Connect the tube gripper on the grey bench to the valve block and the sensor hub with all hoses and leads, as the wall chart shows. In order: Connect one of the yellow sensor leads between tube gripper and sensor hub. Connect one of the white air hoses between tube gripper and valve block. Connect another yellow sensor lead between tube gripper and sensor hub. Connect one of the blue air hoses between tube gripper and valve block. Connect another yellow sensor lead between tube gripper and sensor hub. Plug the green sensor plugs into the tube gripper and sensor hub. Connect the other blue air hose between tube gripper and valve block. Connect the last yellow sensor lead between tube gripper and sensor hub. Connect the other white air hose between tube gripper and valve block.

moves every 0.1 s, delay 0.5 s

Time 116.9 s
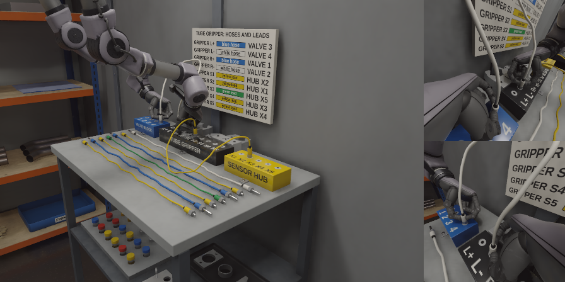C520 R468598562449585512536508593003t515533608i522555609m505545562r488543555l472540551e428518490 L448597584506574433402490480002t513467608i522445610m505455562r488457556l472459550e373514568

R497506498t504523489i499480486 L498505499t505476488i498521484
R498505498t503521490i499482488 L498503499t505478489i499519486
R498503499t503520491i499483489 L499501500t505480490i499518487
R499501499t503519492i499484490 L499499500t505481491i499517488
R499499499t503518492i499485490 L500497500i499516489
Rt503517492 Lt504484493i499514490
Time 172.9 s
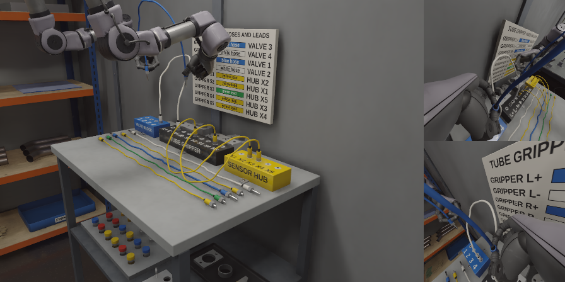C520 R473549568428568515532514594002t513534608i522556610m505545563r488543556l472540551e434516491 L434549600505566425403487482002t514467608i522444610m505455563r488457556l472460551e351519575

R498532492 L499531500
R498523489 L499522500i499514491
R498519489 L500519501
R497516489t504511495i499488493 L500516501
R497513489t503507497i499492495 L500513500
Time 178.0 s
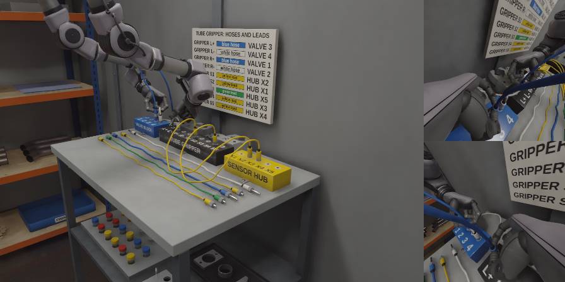C520 R461590569427568511532519593002t515534608i522556611m505545563r488543556l472540551e433514499 L442590591501566425403482482001t513466608i522444610m505455563r488457556l472460551e367515576

Rt502509496
hold
L499501499
Lt503491497i499509495
hold
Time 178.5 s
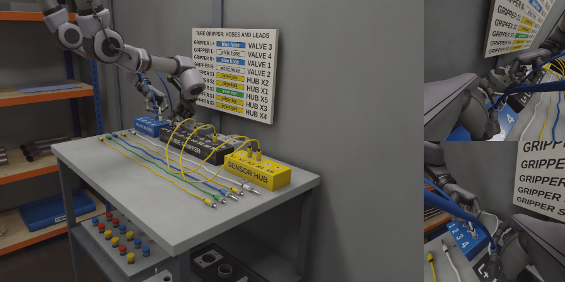C520 R461590569441580512535512593002t515534608i522556611m505545563r488543556l472540551e423518496 L442590591500568427403481482001t513466608i522444610m505455563r488457556l472460551e367515575

hold
hold
hold
hold
hold
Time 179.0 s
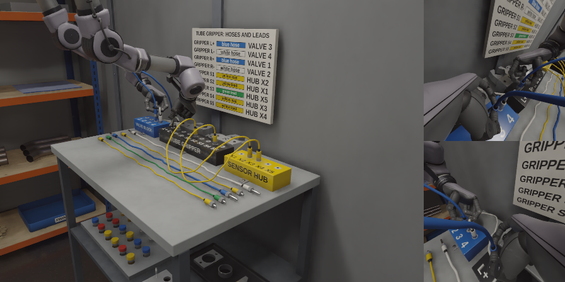C520 R461590569442580512535512593002t515534608i522556611m505545563r488543556l472540551e423518496 L442590591500568427403481482001t513466608i522444610m505455563r488457556l472460551e367515575

R500502497t503515493i499485490m500500501r500500501l500500501 L499502498t504485493i499515490m500500501r500500501l500500501
R500505497t504524486i498477482 L499504498t506476486i498523482l500501501
R501507497t506530480i498472475 L499506499t507471481i498527476
R501507497 L499507499
R500508497m500500499r500500499l500500499 L499508498m500500499r500500499l500499499
R500510497 L499509498t508471481
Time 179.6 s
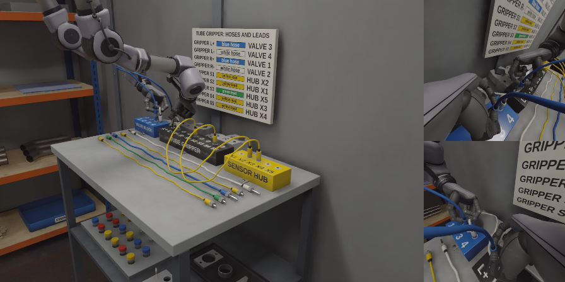C520 R461590569442580512535512593002t515534608i522556611m505545563r488543556l472540551e423518496 L442590591500568427403481482001t513466608i522444611m505455563r488457556l472460551e367515575

R500509497 L500507499
R500509496 L499508499
R499510496 L499509498
R499511496 L498510498
R499512496 L498511499
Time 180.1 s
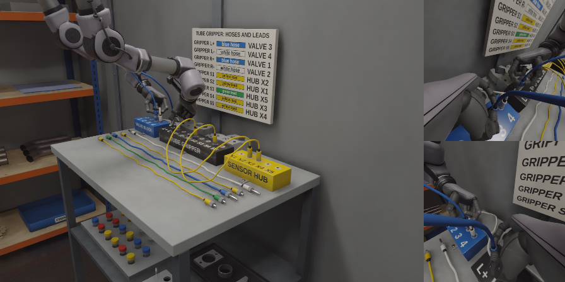C520 R461592569442580512535512593001t515535608i522557611m505545564r488543557l472540552e424517496 L442592591500568427403481482000t512465607i522444610m505455564r488457557l472460552e368514576

R498512496 L497512498
R498513496 L497511498
R498513496 L498510498
R498513496 L498510498
R498514495 L497510498
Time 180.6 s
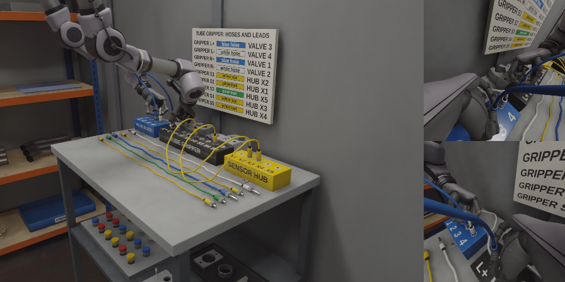C520 R461594569442580512535512593001t515535608i522557611m505545563r488543556l472540551e425517497 L442594591501568427403482482001t512466607i522445609m505455563r488457556l472460551e369514577

R498514495 L496511498
Rt505529483 L496511498500500501500
R500500499500500500500 L499500499500500500500
L498500499
hold
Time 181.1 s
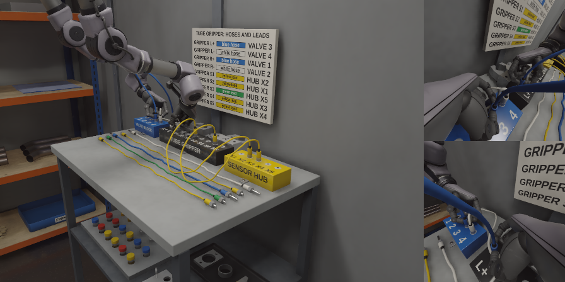C520 R461596569442580512535512593002t515534607i522556610m505545563r488543556l472540551e425517497 L442596591501568427403482482001t512466607i522445609m505455563r488457556l472460550e370513578

hold
hold
L500501500
hold
hold
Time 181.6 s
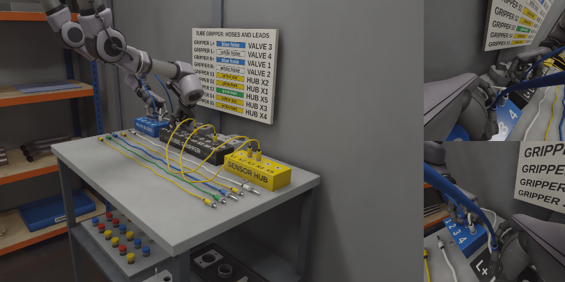C520 R461596569442581512536512593001t514535607i522556611m505545563r488543556l472540551e425517497 L442596590501569428403482482000t511465607i522446609m505455563r488457556l472460551e369514577

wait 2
R500502500501500497500t506527484i498473477 L499501500500500501500
R500502499501500494500t505523487i498476481m500500499
R500502499501499494500t504519491i498479485r500501499
R500502499502499494500t504515494i499483489
Rt503513495i499485490
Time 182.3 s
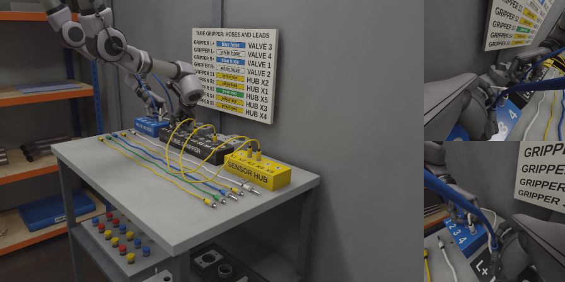C520 R461596569442580512536512593001t514535607i522556611m505545563r488543556l472540551e425517497 L441596590501568427403482482000t511465607i522446609m505455563r488457556l472460551e370513578

R500502499t503512496i499486492
Rt502511496i499487492
Rt502510497i499488493m500500501r500499501
Rt502512495i499486491
R499504499t504521489i498478483m500500502r500499502l500500501
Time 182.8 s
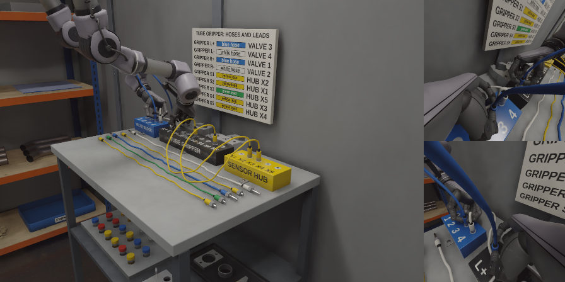C520 R461596569450585514536506593001t514535607i522556611m505545562r488544555l472540551e421518496 L441596590500568427404481482000t510464607i522446609m505455563r488457556l472460551e370513577

R499506499t506529482i498472475
R498508498
R498510498m500500499r500500499
R498512498l500500499
R497514498
R497515497
R497517497
hold
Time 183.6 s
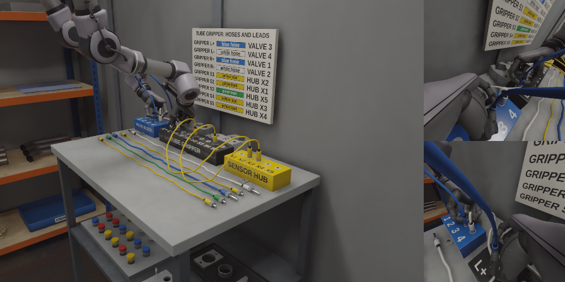C520 R461596569450585514536506593002t515534607i522556610m505545564r488542557l472540552e421518496 L441596590500568427404481482000t510465607i522446609m505455563r488457556l472460551e370513577

R499499498t506530486i498473479 L499500500
hold
R500502500t506529483i498472476
hold
hold
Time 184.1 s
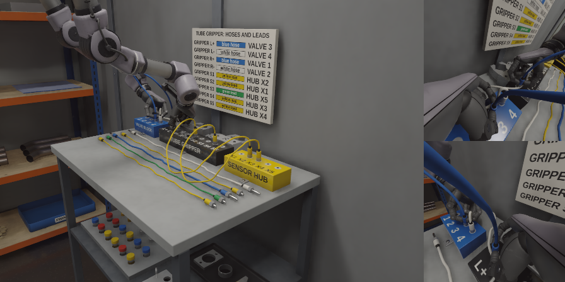C520 R461597569450585514536506593003t515533605i522556609m505545563r488542556l472540551e421518496 L441596590500568427404481482000t510465607i522446609m505455563r488457556l472460551e370513577

hold
hold
R500502500
R501501499t506525486i498474479r500501500 L500499500t509475485i498524481
R501500500t505522489i498476482 L500498500t509478488i499522484
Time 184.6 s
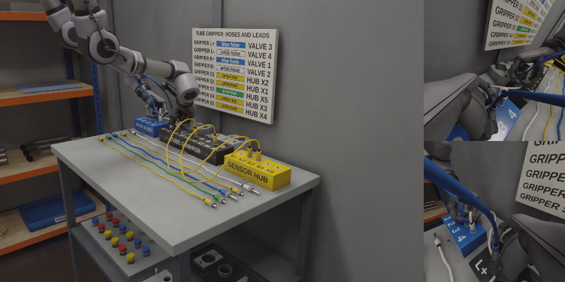C520 R461596569450585514536506593000t514535607i522557611m505545563r488542556l472540551e420518496 L441596590500568427404480482000t510464607i522446609m505455563r488457556l472460551e369514577

Rt505519490i498478484 Lt508480489i498521485
Rt505518491i499479485 Lt508481490i498520486
Rt505517492i499480486 Li498519487
Ri498481486 Lt508482491
Rt504516493i498482487 L500500500t508483491i499518488
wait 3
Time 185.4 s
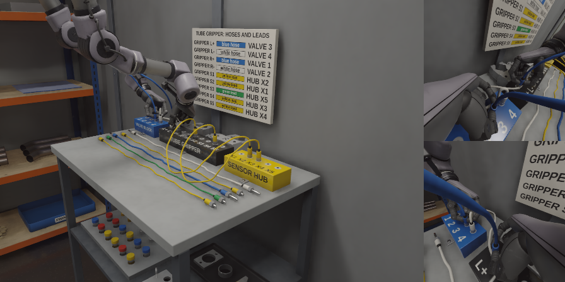C520 R461596569450585513536507593000t513535607i522556611m505545563r488543556l472540551e420518496 L441596590500568427404480482000t510464608i522445611m505455563r488457556l472460551e369514577

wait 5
Lt507486492i499515489m500500501r500500501l500501501
Lt506496497i500504495m500501505r500502504l500502504
Lt505506500i501492498m500499507r500500506l501502506
Lt504510502i501489499m500501509r500502508l500500506
Rt504515493i499483488 Lt503510502i501489500m500501507r500502506l500501505
Lt502505500i501491501
Lt501501499i501494501
Lt500499499
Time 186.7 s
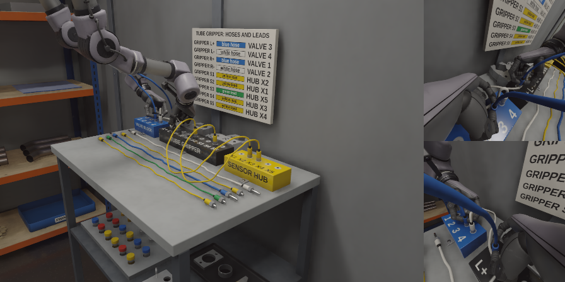C520 R461596569450585513536507593000t513535607i522556611m505545563r488543556l472540551e420518496 L441596590500568427404481482000t511465608i522444610m505456566r488458559l473461554e369514577

L500493503i500497502
L500481507
L499473511
Rt504515494 L497469513i500500501
L490467515501498500500i500503500
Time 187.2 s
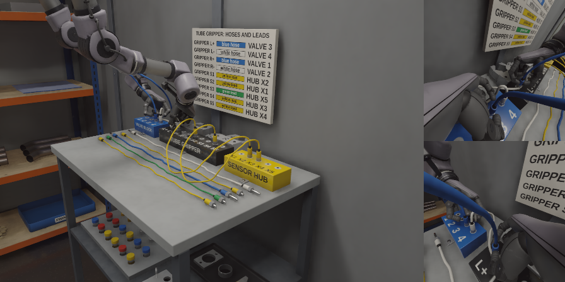C520 R461596569450585513536507593000t514535607i522556611m505545563r488543556l472540551e420518496 L441596590500568427403481482015t516474609i523432608m505456574r489460566l473462560e369514577

L481465516503497500500i500504499
L473466517505496500500
L469466518505495499500
L466468517505495499500
L465468518505495499500
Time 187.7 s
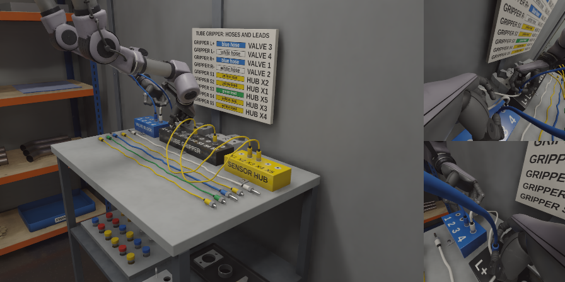C520 R461596569450585513536507593000t514535607i522556611m505545563r488543556l472540551e420518496 L440583596501569428404481481016t516474608i523430611m505456575r489460566l473462560e364516575

L474476513504496499500
L489490505
hold
hold
R501496499
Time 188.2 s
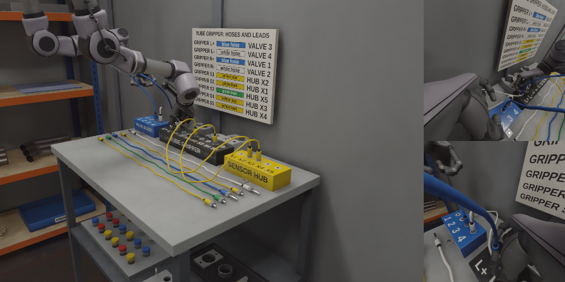C520 R461596569450585513536507593001t514535607i522556611m505545563r488543556l472540551e420518496 L424564606508576436406485470014t516474608i523433610m505456575r489460566l473462560e345520572

R501492499
R501489500
R502487500
R503489501
Rt504514492i499486490
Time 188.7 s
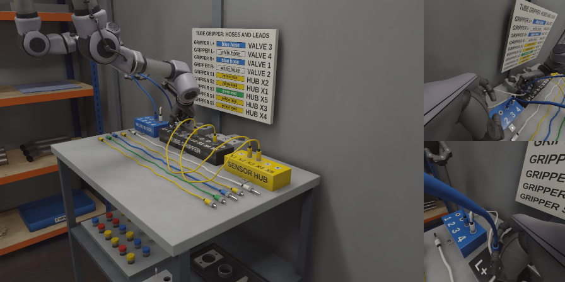C520 R461596569450585513536507593000t514535608i522556611m505545563r488543556l472540551e420518496 L420560608510578438406486468014t516474608i523433610m505456575r489460566l473462560e336520573

Rt502512494i499489493
R507497501500500499500t502512494
Rt502514493i499488492
Ri499488491
Rt502515492i499488490
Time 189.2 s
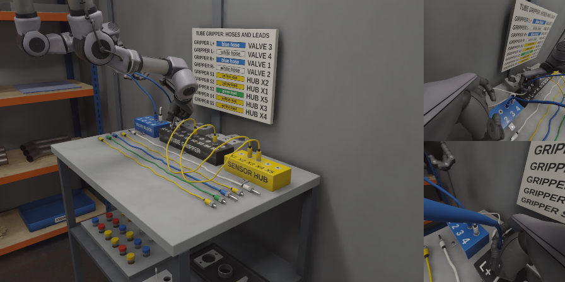C520 R459592568449585513536507593000t515540607i521548607m505545563r488543556l472540551e418519495 L419560608510578438406486468014t516474608i523433610m505456575r489460566l473462560e336520573

Rt502516492
hold
Ri499487490
hold
hold
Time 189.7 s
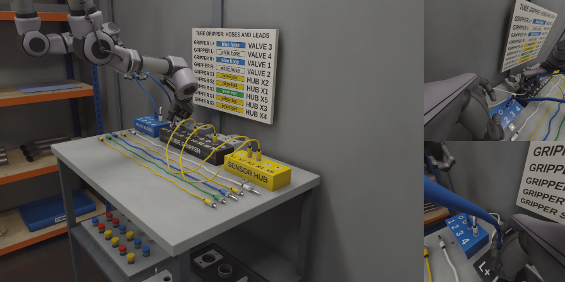C520 R459592568449585513536507593000t516540608i521547609m505545563r488543556l472540551e417519495 L419560608510578438406486468014t516474608i523433610m505456575r489460566l473462560e336520573

Ri499487489
hold
hold
R502499500500500500500
hold
